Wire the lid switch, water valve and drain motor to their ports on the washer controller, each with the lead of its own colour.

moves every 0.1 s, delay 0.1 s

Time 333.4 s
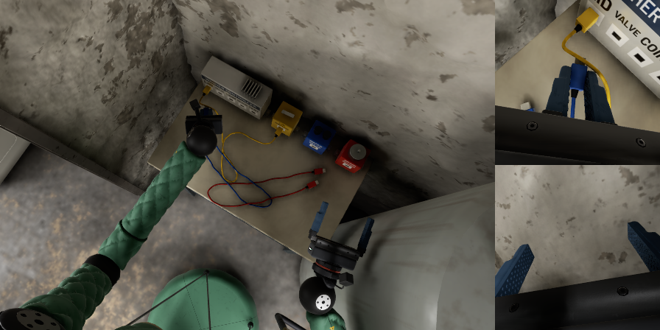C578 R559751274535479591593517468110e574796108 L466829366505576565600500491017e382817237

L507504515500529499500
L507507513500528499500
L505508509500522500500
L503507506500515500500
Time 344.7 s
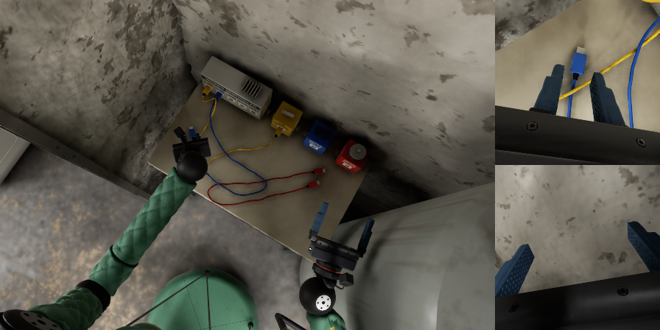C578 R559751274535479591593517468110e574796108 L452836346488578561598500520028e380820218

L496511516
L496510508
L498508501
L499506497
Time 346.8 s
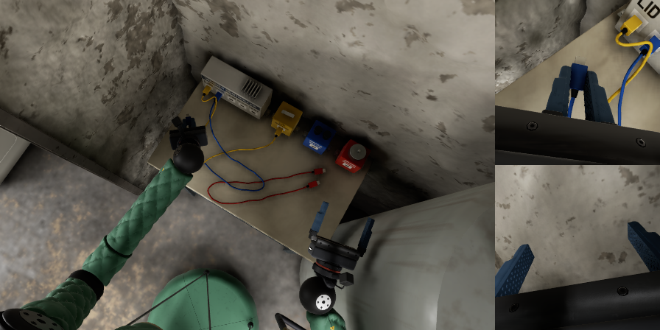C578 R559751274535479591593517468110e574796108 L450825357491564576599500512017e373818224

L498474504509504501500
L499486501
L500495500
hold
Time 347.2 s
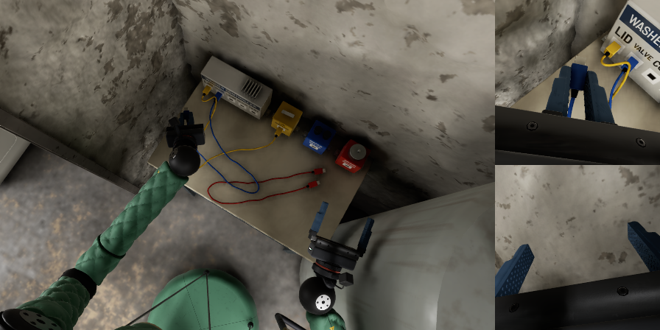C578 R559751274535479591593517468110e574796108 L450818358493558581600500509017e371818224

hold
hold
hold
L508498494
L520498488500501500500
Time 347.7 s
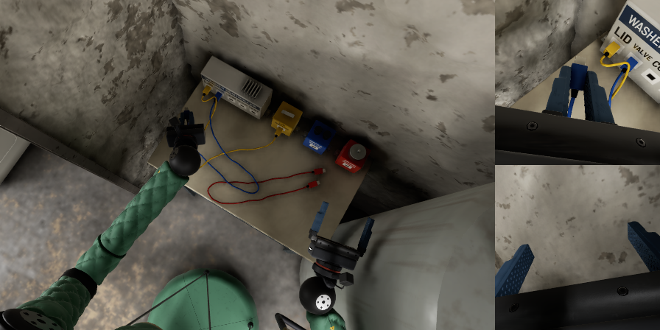C578 R559751274535479591593517468110e574796108 L451818358493558581600500509017e372818224

L533499482498504500500
L542499478497507500500e517503503
L547500476496509500500e518502505
L547501478496509500500e521502505
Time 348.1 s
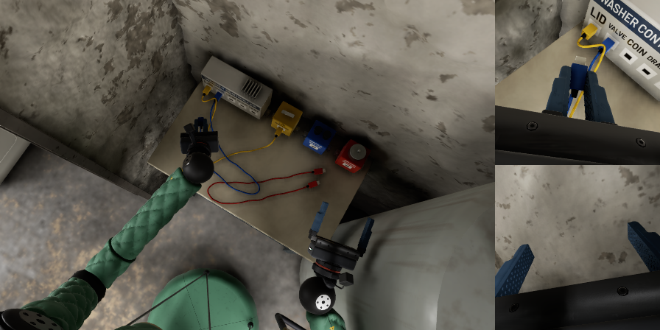C578 R559751274535479591593517468110e574796108 L467818349498560580600501501017e379819223

L547501479496509499500e524502506
L548501479496509499500e526503506
L548502480496509500500e528502507
L548502482496509500500e529500508
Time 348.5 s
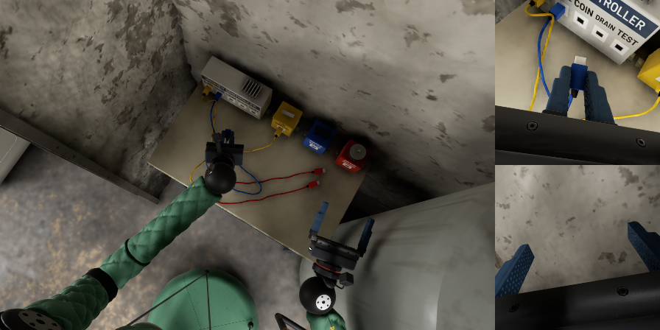C578 R559751274535479591593517468110e574796108 L489819340509565576599500488017e390821225

L548504482496508500500e529500508
L549504482496509501500e530499509
L548506484496509501500e530498509
L549506485496509500500e531497511
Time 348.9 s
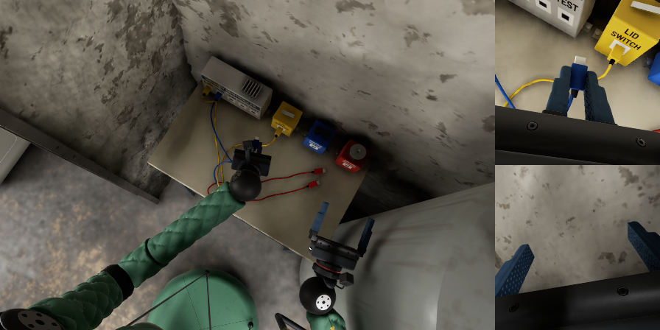C578 R559751274535479591593517468110e574796108 L511821332517569570597501475017e402820227

L549509485495510501500e530497512
L549511487495511501500e530496514
L547514489495512501500
L545517491495512502500
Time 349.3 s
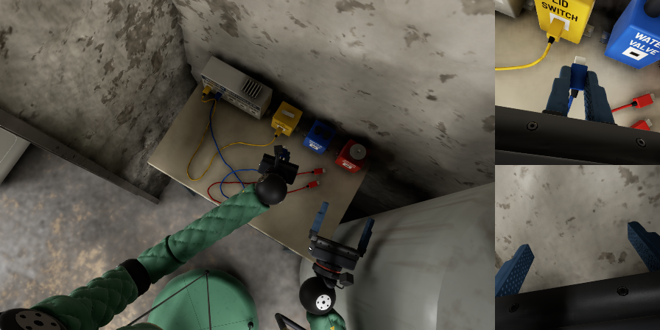C578 R559751274535479591593517468110e574796108 L533826326526574561592501460017e414819232

L535517496496510502500
L522515499497507501500
L509508500498504500500
hold
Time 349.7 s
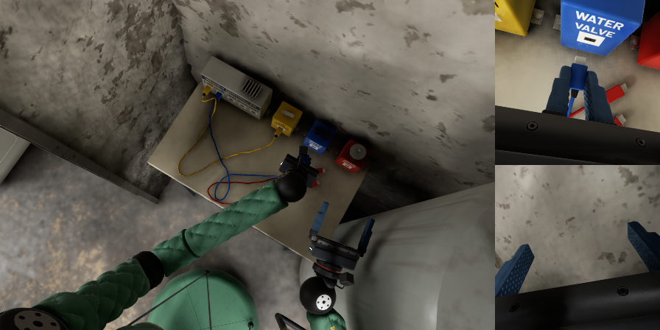C578 R559751274535479591593517468110e574796108 L547834325532578553586501449017e421817236

hold
hold
L502498504
L505497508
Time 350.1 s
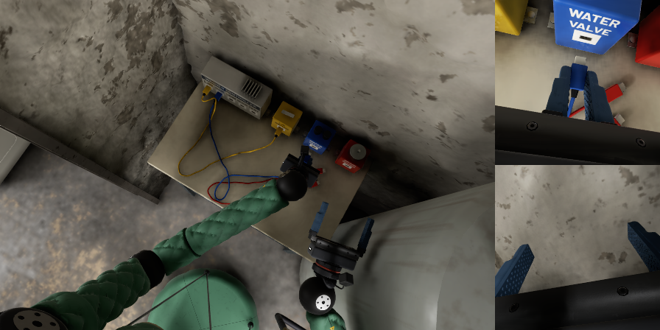C578 R559751274535479591593517468110e574796108 L547834325532579553585500448017e421817237

L506497509500500499500
L504498508
L503499507
L503498507
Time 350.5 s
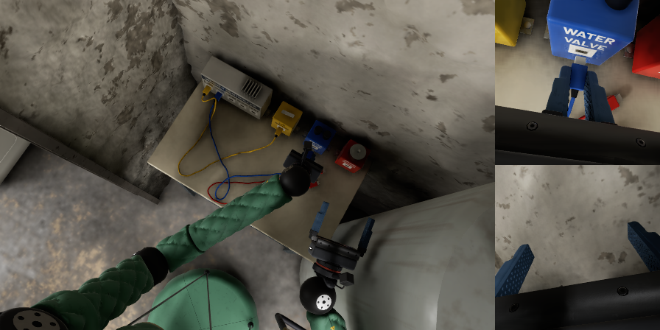C578 R559751274535479591593517468110e574796108 L550834329533578553585500448017e424816239

L503497507
L503497507
L504498508
L504498509
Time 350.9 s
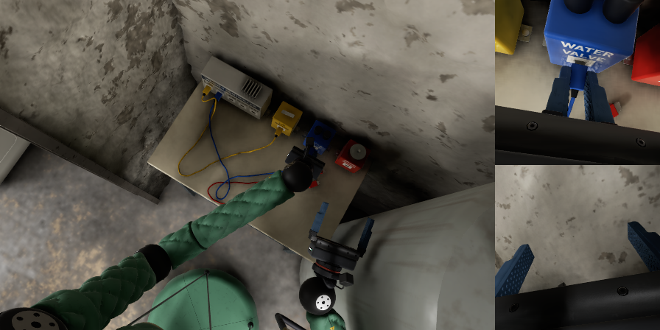C578 R559751274535479591593517468110e574796108 L551834331532579552585500448017e426815241

L503498508
hold
hold
L500498502
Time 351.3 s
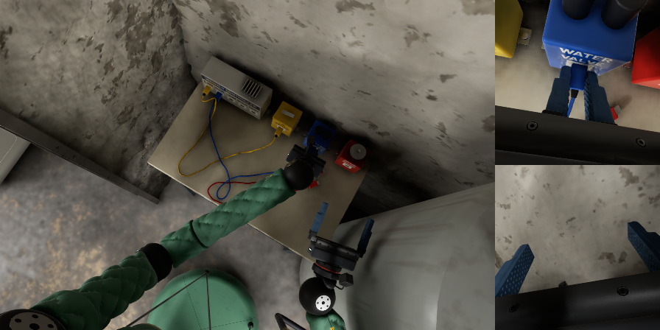C578 R559751274535479591593517468110e574796108 L552834332532579552585500448017e427814242

L498498499
L497498498
hold
hold
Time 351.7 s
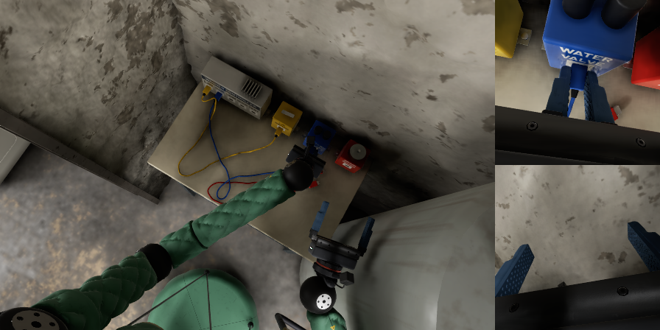C578 R559752275535479591593517468110e574796108 L552834332533578553585500448017e426815241

hold
hold
L498498498500500500515
hold
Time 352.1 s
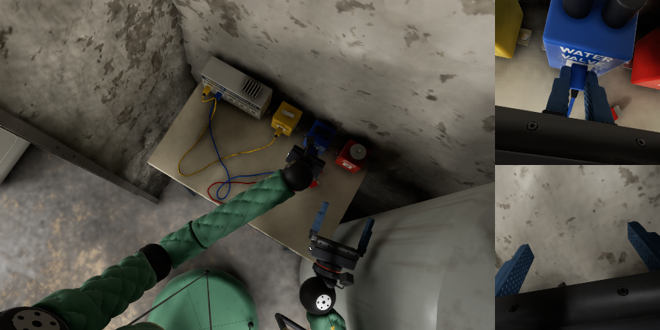C578 R559751274535479591593517468110e574796108 L552834332533578553585500448017e425815241

hold
hold
hold
hold
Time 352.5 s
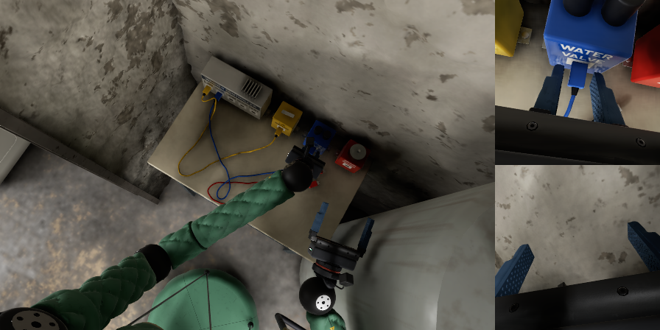C578 R559751274535479591593517468110e574796108 L552834331533578553585500448032e425815241

hold
L496491495500501500500e499499504
L492483488500503500500e494501503
L489477476500509500500e482503501
L487476465501517499500
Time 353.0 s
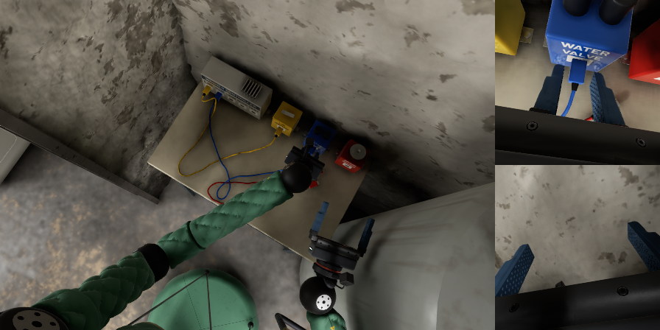C578 R559751274535479591593517468110e574796108 L550829328535578552583500444032e420816241

L486484459501522499500
L487497456501524499500
L492510461501525499500
L496520466500525499500
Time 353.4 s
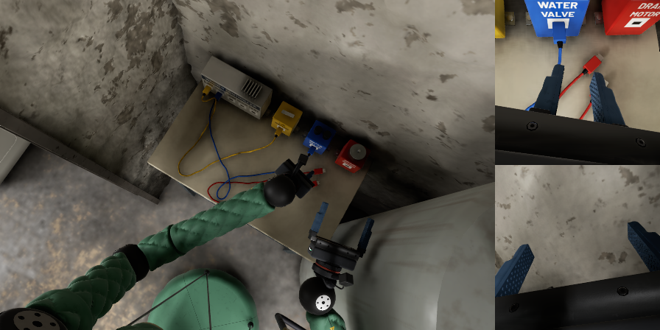C578 R559751274535479591593517468110e574796108 L544825310551577539560500420032e402817242

L501519480500521499500
L503516491500515499500
L502509497500509499500
hold
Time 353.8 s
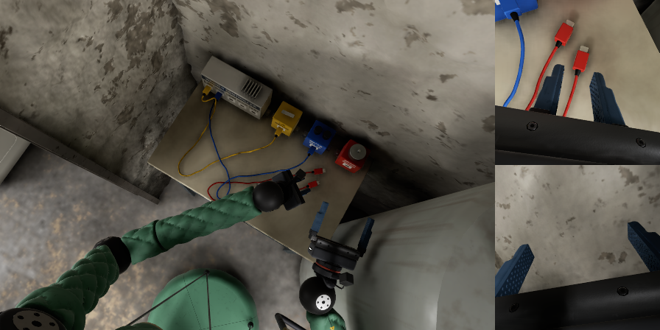C578 R559751274535479591593517468110e574796108 L545833302560576524537500407032e395815248

hold
hold
L506506501500502499500
L513514503500504499500
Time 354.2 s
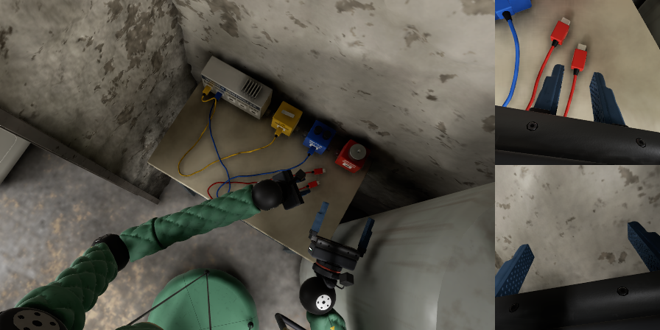C578 R559751274535479591593517468110e574796108 L545833302561576523535500406032e395815249

L515518504
L514517505500501500500
L509512503500501500500
L504507501
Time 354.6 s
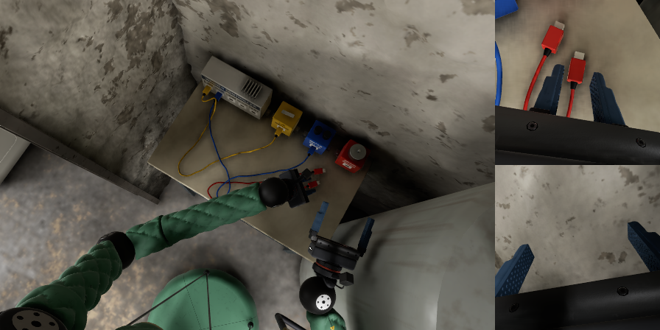C578 R559752274535479591593517468110e574796108 L552842304562576521532500405032e400815251

L500502500
L499499500
L499498500500500500468
hold
